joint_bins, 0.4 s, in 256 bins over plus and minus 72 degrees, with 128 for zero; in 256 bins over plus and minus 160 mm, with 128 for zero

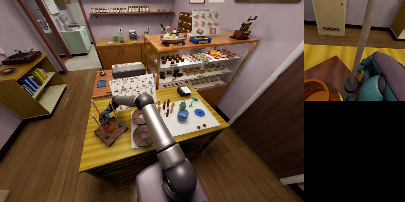R joints -8 75 28 50 22 54 -56, 598 360 44, -43 17 -89, 39 92 -1, 27, tips 15 17 124, 15 74 126, 6 43 74, -10 40 66, -21 39 59. Torso joints 705. Base. Camera 22 130 774, 68 -22 -70, -30 -95 0

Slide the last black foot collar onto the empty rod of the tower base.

129 127 128 122 128 136 130 49 128 135 128 128 121 127 128 128 127 128 128 127 128 128 128 128 128 128 128
